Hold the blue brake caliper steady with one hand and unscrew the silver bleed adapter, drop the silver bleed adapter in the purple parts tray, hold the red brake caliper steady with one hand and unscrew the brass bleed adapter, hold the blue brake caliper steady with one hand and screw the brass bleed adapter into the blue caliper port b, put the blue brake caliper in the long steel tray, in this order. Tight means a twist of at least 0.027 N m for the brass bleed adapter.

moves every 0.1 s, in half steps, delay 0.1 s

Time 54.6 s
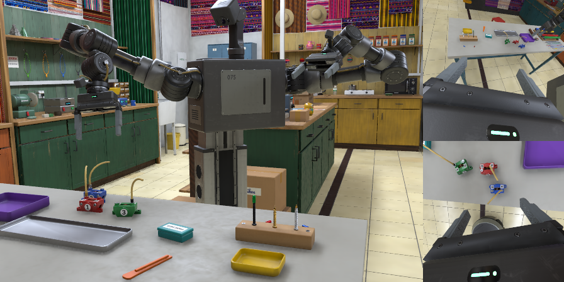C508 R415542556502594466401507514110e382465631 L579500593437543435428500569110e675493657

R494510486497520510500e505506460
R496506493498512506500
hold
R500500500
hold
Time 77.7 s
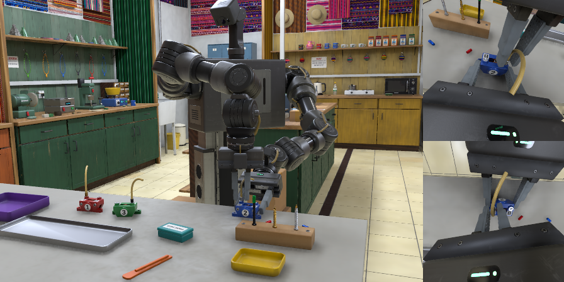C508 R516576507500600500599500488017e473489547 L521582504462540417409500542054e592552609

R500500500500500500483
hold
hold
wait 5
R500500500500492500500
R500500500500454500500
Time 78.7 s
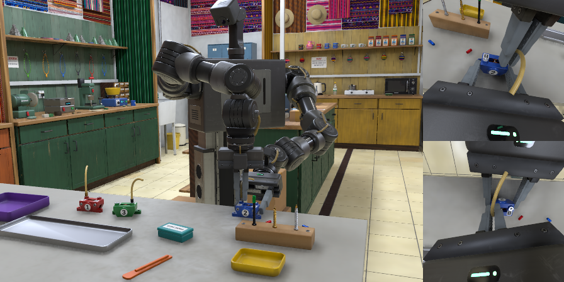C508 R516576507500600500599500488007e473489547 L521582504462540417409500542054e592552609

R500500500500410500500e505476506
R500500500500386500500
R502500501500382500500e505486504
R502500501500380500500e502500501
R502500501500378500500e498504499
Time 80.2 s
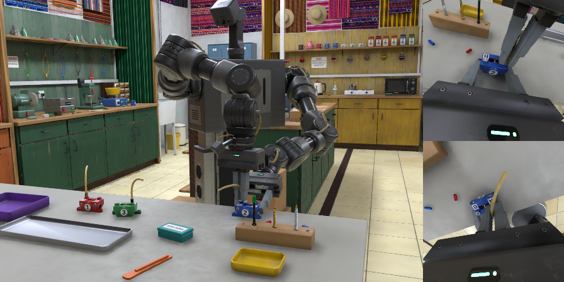C508 R516576507499600500410499544007e475485548 L521582505461540417409500542054e592552609

R501500502500378500500e498502499
R499500502500380500500e496502499
R499500502502380501500e498502499
R499500502502380501500
R499500502502380501500e498502499
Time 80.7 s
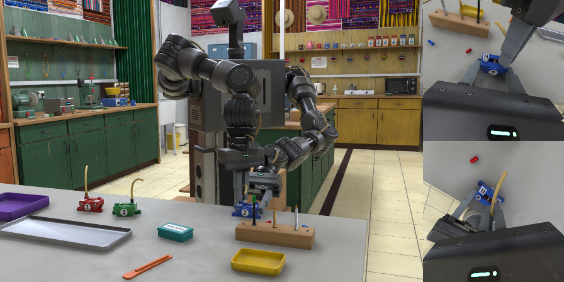C508 R516576507499600499417499444007e475485548 L521582505461540417409500542054e592552609

R499500502500378500500
R500500500500380500500e496502499
R500500500500382500500e496504499
R499500502502380501500e498504499
R499500502502388501500e500502500
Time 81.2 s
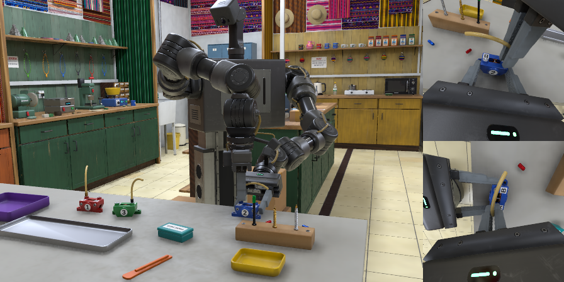C508 R516576507500600499506499400007e474485548 L521582504461540417409500542054e592552609

R500500500500426500500
hold
R500500500500494500500
hold
hold
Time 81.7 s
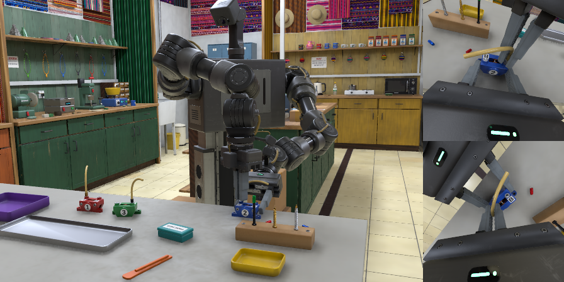C508 R516576507500600499556499417007e474485548 L521582504461540417409500542054e592552609

R500500500500500500515
R500500500500500500509
hold
hold
R500500500500526500500
R500500500500570500500
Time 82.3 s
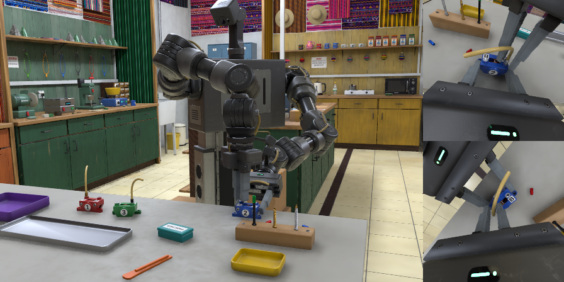C508 R516576507500600499556499417016e474485548 L521582504462540417409500542054e592552609

R500500500500604500500
R499500502500618500500
R499500502500620500500e497514497
R500498500500620500500
R500500500500618500500e504504499
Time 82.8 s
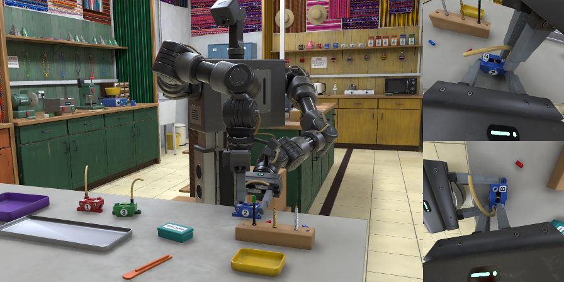C508 R516576507500600499477499403016e473489547 L521582504462540417409500542054e592552609

R500500500500620500500e502498501
R500500500500622500500e504494501
R501498502500620500500e502498501
R499500502500620500500e504502499
R500500500500620500500e502498501
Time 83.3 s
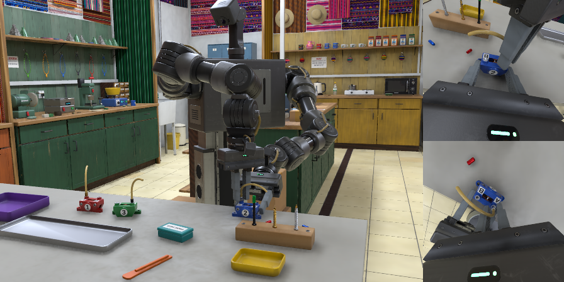C508 R516576507500600500405500470016e473489547 L521582504462540417409500542054e592552609

R500500500500620500500e502498501
R500498500500622500500
R500500500500620500500e504502499
R498502499500620500500e502496501
R500500500500618500500
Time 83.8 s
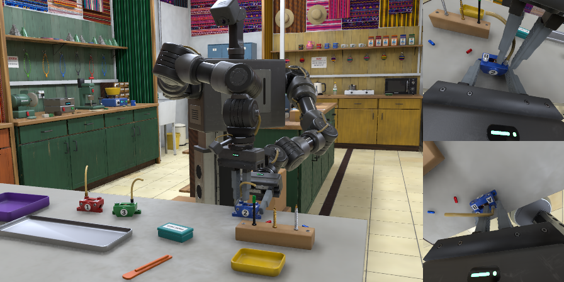C508 R516576507500600500427500568016e473490547 L521582504462540417409500542054e592552609

R499500502500620500500e498500499
R499500502500622500500e500498500
R502498501500620500500e502496501
R500500500500620500500e500500500
R500500500500618500500
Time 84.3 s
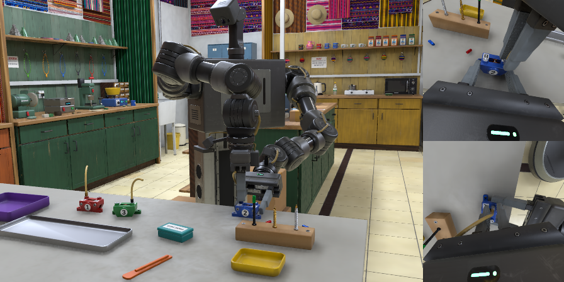C508 R516576507500600500522500598016e473489547 L521582504462540417409500542054e592552609

R500500500500620500500e500500500
R500500500501620498500e498498499
R502498501500620500500e500500500
R500500500500620500500
R500500500500594500500
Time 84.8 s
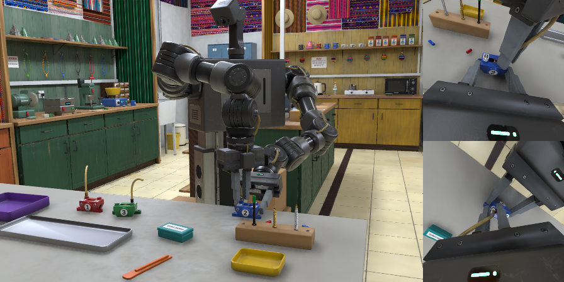C508 R516576507500600500595499531016e473490547 L521582504462540417409500542054e592552609

R500500500500550500500
hold
hold
R500500500500500500484
hold
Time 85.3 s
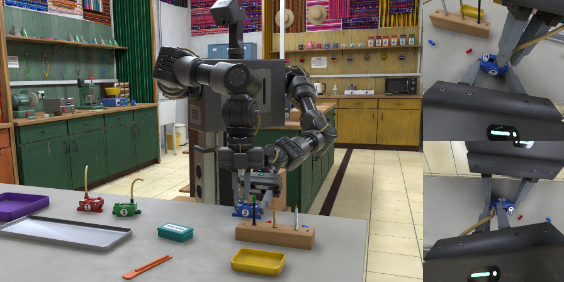C508 R516576507500600500599500488016e473492547 L521582504462540417409500542054e592552609

hold
hold
R500500500500474500500e499488502
R500500500500430500500
R500500500500394500500
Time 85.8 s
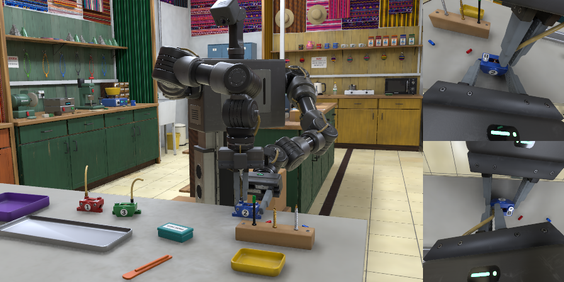C508 R516576507500600500600500493007e473491547 L521582504462540417409500542054e592552609

R502500501500382500500
R502500501500380500500e509472507
R502500501500380500500
R501500502500380500500e505484504
R501500502500380500500e500498500
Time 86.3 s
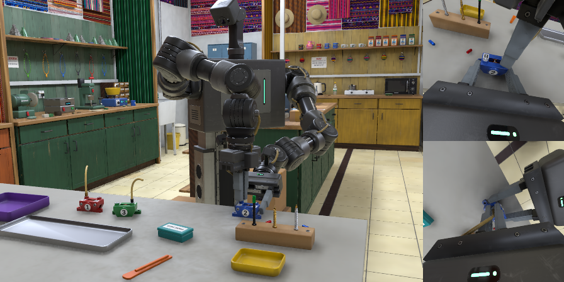C508 R516576507500600500561500579007e474485548 L521582504462540417409500542054e592552609

R501500502502378501500
R501500502502380501500e504498501
R501500502500382500500e501506498
R502500501501382498500
R502500501502382499500e502500501
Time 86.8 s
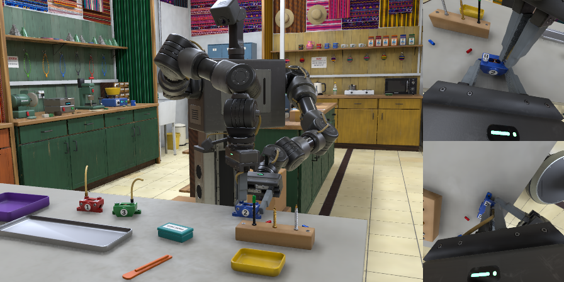C508 R516576507499600500462500593007e475485548 L521582505461540417409500542054e592552609

R501500502502380501500e502502501
R501500502500380500500e498502499
R501500502500380500500e500498500
R501500502500380500500e498500499
R501500502502380501500e498504499
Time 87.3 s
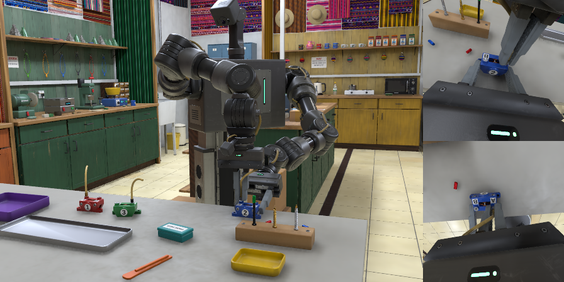C508 R516576507499600500401499514007e475485548 L521582505461540417409500542054e592552609

R499500502502382501500
R499500502502382501500e498502499
R499500502500380500500
R499500502500380500500e494504498
R499500502502380501500e496506499
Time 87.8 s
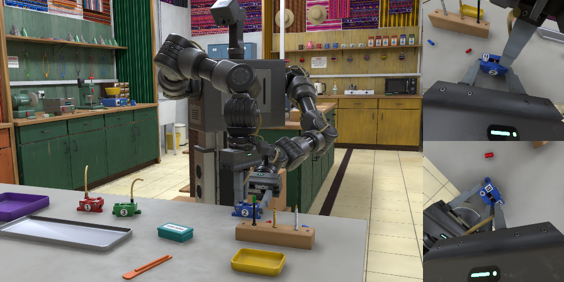C508 R516576507499600499438499422007e475484548 L521582505461540417409500542054e592552609

R499500502502380501500
R500500500502380501500e498498501
R500500500500380500500e496504499
R500500500500406500500
R500500500500450500500
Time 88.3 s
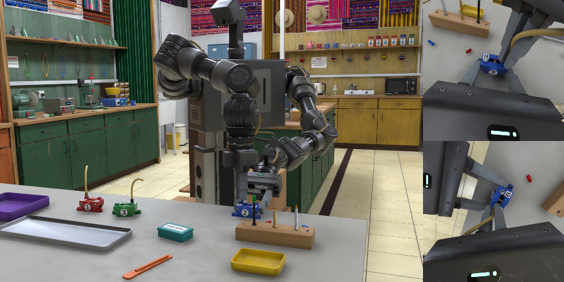C508 R516576507500600499537499407007e474485548 L521582504461540417409500542054e592552609

hold
hold
hold
R500500500500500500514
R500500500500500500509
hold
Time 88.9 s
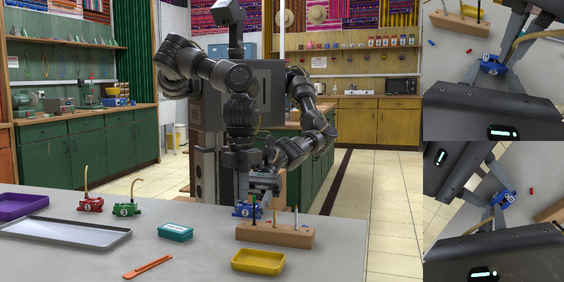C508 R516576507500600499556499417007e474484548 L521582504462540417409500542054e592552609

hold
R500498500500524500500
R500498500500570500500
R500500500500604500500
R499500502500616500500
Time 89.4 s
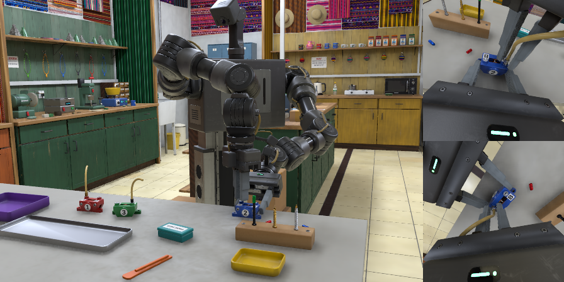C508 R516576507500600499538499407016e474485548 L521582504462540417409500542054e592552609

R499500502500620500500
R500500500500620500500e501510498
R500502500500620500500e504496501
R500500500500620500500
R500498500500620500500e502498501
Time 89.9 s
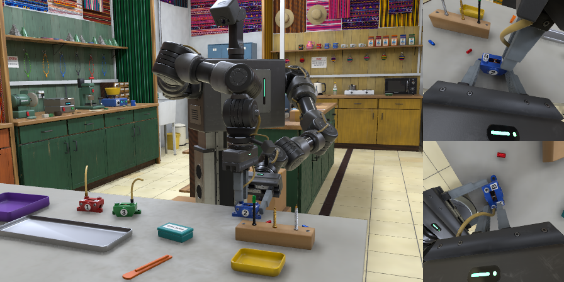C508 R516576507500600500440500420016e473489547 L521582504462540417409500542054e592552609

R500500500500620500500e502498501
R500498500500620500500
R499500502500620500500e502504499
R500500500500622500500e504494501
R502500501499620502500
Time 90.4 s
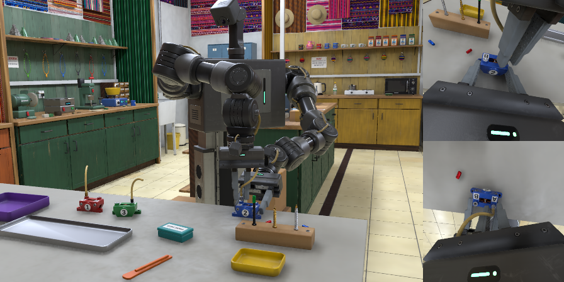C508 R516576507500600500401500511016e473490547 L521582504462540417409500542054e592552609

R499500502500620500500e504500499
R498502501500620500500e500498500
R498500499500622500500e500498500
R500500500500622500500e500500500
R500500500500620500500
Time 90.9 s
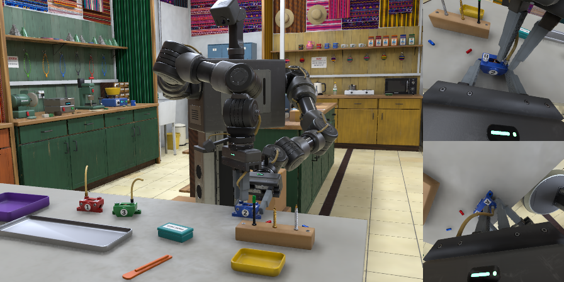C508 R516576507500600500460499592016e474489547 L521582504462540417409500542054e592552609

R500500500500618500500e498502499
R500500500500620500500e500500500
R502498501500620500500e502496501
R502498501500620500500e498496501
R500500500500618500500
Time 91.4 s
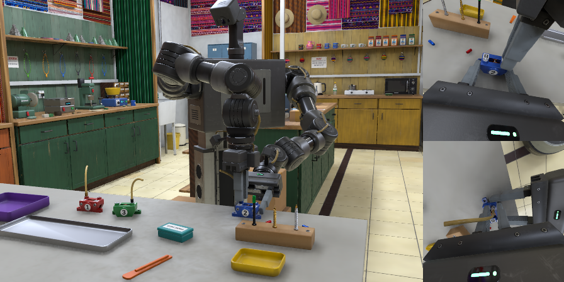C508 R516576507500600500560500580016e473489547 L521582504462540417409500542054e592552609

R500500500500620500500e498502499
R499500502500620500500
R500498500500596500500
R500500500500552500500
hold
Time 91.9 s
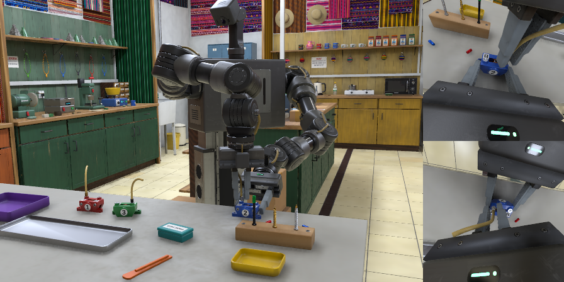C508 R516576507500600500600500495016e473491547 L521582504462540417409500542054e592552609

hold
R499500502500500500484
hold
R500500500
hold
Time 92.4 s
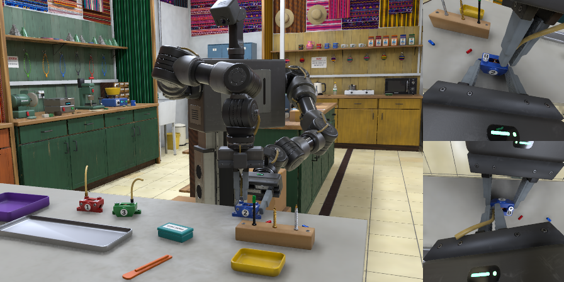C508 R516576507500600500599500488007e472492547 L521582504462540417409500542054e592552609

R500500500500474500500
R500500500500430500500e505480504
R500500500500396500500
R500500500500382500500
R502500501500380500500
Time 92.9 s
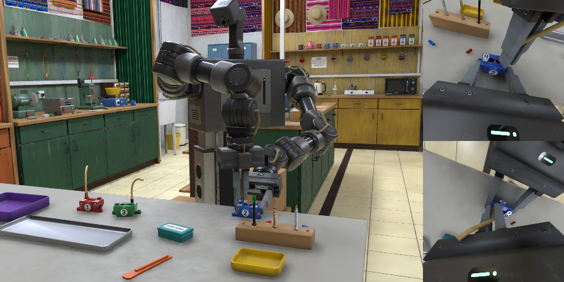C508 R516576507500600500596500528007e473489547 L521582504462540417409500542054e592552609

R502500501500380500500
R502500501500380500500
R502500501501378498500e504492501
R502500501501380498500e500500500
R502500501500382500500
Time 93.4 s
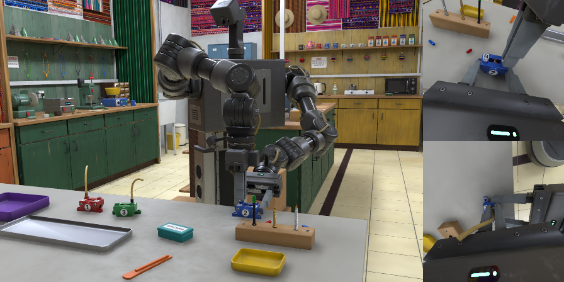C508 R516576507500600500524500597007e475485548 L521582504462540417409500542054e592552609

R501500502500380500500e502500501
R501500502500380500500e501504498
R501500502502380501500e498504499
R501500502502380501500e500502500
R501500502502382501500
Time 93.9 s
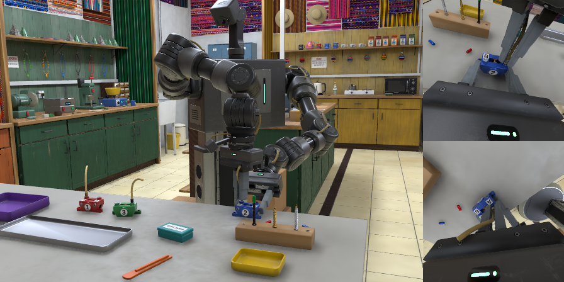C508 R516576507499600500428500569007e475485548 L521582505461540417409500542054e592552609

R501500502502380499500e498502499
R501500502502378501500e496506499
R501500502500378500500
R501500502500378500500e498494501
R499500502502380501500e494502500
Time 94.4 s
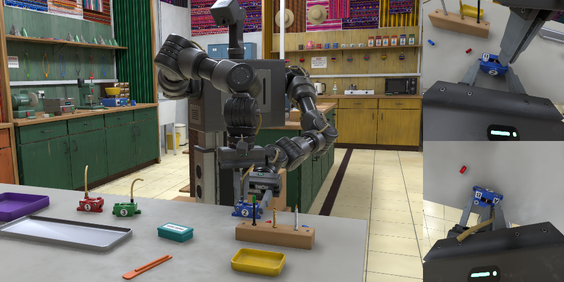C508 R516576507499600499404499473007e475484548 L521582505461540417409500542054e592552609

R499500502502382501500e494508498
R499500502502380501500
R499500502502380501500e498496501
R499500502500380500500e494504498
R499500502500380500500
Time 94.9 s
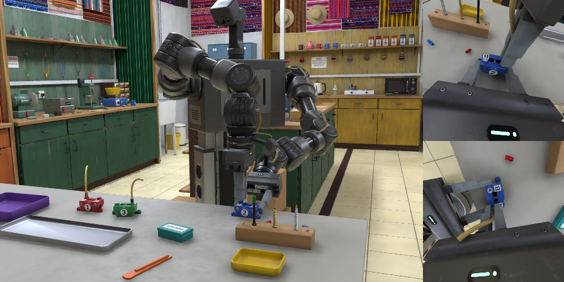C508 R516576507500600499474499403007e475484548 L520582505461540417409500542054e592552609

R500500500502380501500e500502500
R500500500502404501500
R500500500500448500500
hold
R498500499500498500500
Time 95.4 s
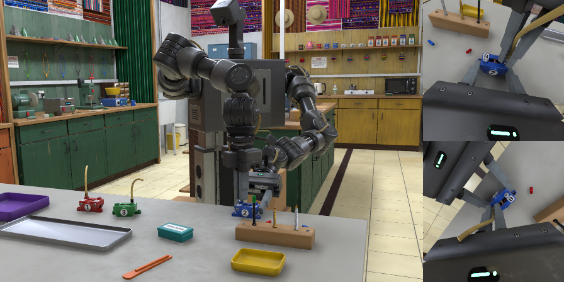C508 R516576507500600499555499417007e474484548 L521582504462540417409500542054e592552609

hold
hold
R499500502500502500514
R499500502500502500509
hold
R500500500
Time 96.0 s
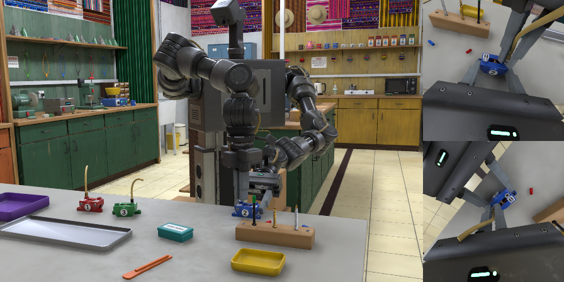C508 R516576507500600500556499417015e474484548 L521582504462540417409500542054e592552609

hold
hold
hold
hold
R500500500500506500500
R500500500500546500500
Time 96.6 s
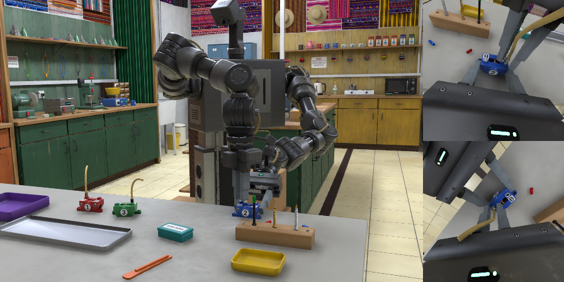C508 R516576507501600500556499417016e474484548 L521582504462540417409500542054e592552609

R500500500500588500500
R500498500500614500500
R500498500500620500500
R500500500500620500500e499514498
R500500500500622500500e502506499
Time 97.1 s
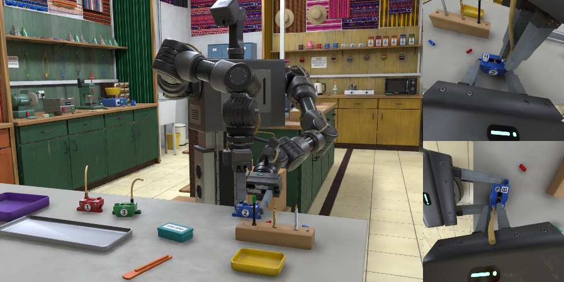C508 R516576507500600500489500401016e473488547 L521582504462540417409500542054e592552609

R500500500500620500500e506500500
R499500502500618500500e504500499
R499500502500618500500e504502499
R500500500500618500500e502498501
R500500500500620500500e502498501
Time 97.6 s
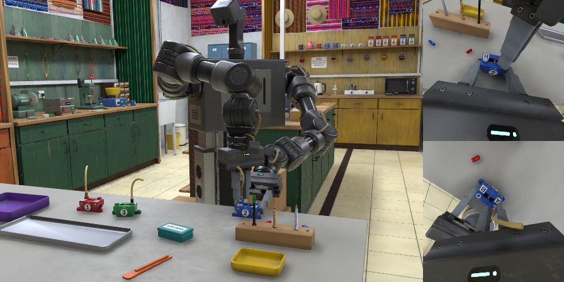C508 R516576507500600500408500460016e473489547 L521582504462540417409500542054e592552609

R500498500500620500500e500500500
R499500502500620500500e504500499
R500500500500622500500
R500500500500620500500e500500500
R500500500500620500500e502496501
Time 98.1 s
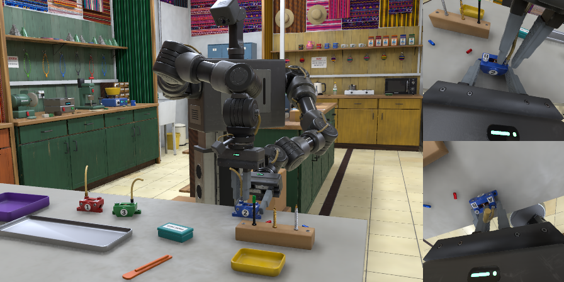C508 R516576507500600500420500560016e474489547 L521582504462540417409500542054e592552609

R502498501500618500500e504494501
R502500501500620500500e500500500
R500500500500618500500e498502499
R498500499500620500500e498502499
R499500502500620500500e498502499
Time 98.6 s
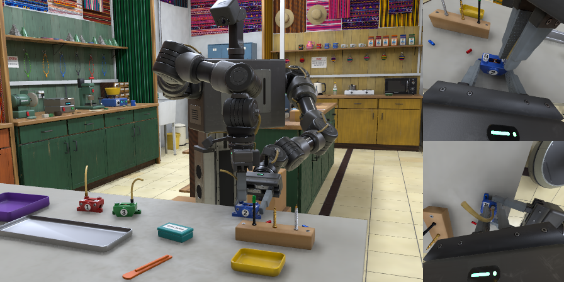C508 R516576507500600500511500599016e473489547 L521582504462540417409500542054e592552609

R499500502500620500500e498502499
R500498500500618500500e498502499
R500500500500618500500e500500500
R500500500501620498500e498500499
R502500501501614498500
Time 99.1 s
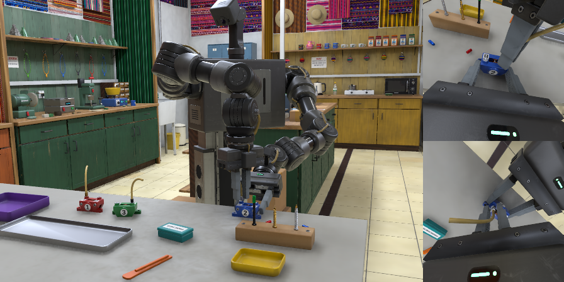C508 R516576507500600500591500541016e473489547 L521582504462540417409500542054e592552609

R500500500500574500500
R500500500
R500500500500504500500
R501500502500500500484
R499500502
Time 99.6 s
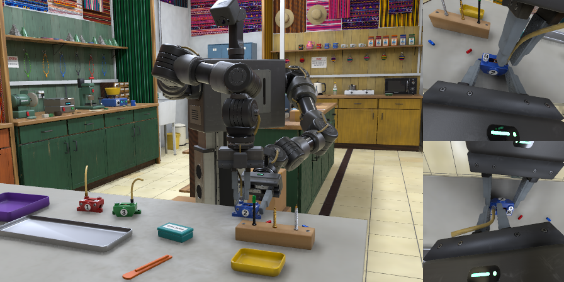C508 R516576507500600500599499488016e473491547 L521582504462540417409500542054e592552609

hold
hold
R500500500500492500500
R500500500500454500500
R500500500500410500500
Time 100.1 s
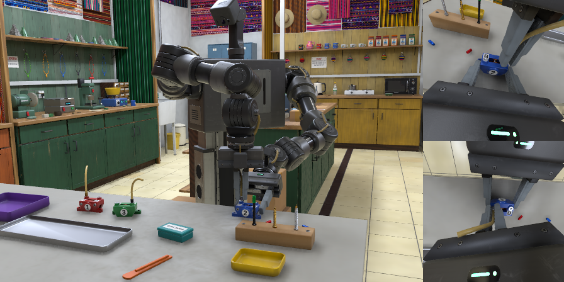C508 R516576507500600500599500490007e472491547 L521582504462540417409500542054e592552609

R500500500500386500500e507476504
R502500501500382500500
R502500501500382500500
R502500501500380500500
R502500501500380500500e506494502
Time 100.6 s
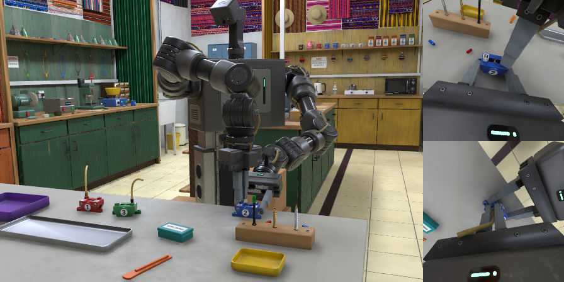C508 R516576507500600500569500572007e474486548 L521582504462540417409500542054e592552609

R502500501500380500500
R502500501502382501500e502502501
R502500501502382501500e502502501
R503500503501380498500
R501500502501378498500e500498500
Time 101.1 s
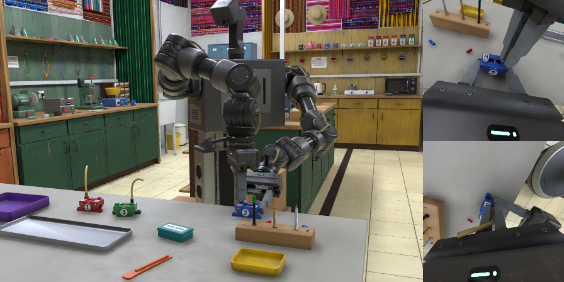C508 R516576507499600500473500596007e475485548 L521582504462540417409500542054e592552609

R501500502502380501500e500504500
R501500502502380501500e502506499
R501500502500380500500e501504498
R501500502500380500500
R501500502502378501500e500502500
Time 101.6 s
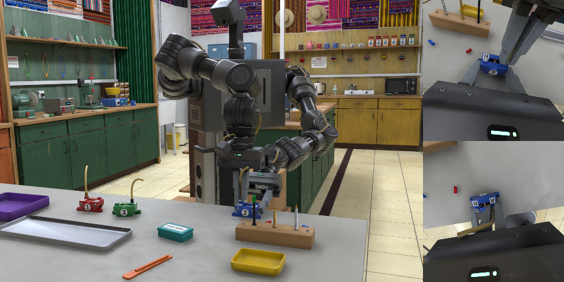C508 R516576507499600500403499525007e475485548 L521582505461540417409500542054e592552609

R501500502502378501500
R501500502502382501500e496500501
R499500502500380500500e496502499
R499500502500380500500e494504498
R499500502502380501500e492504500
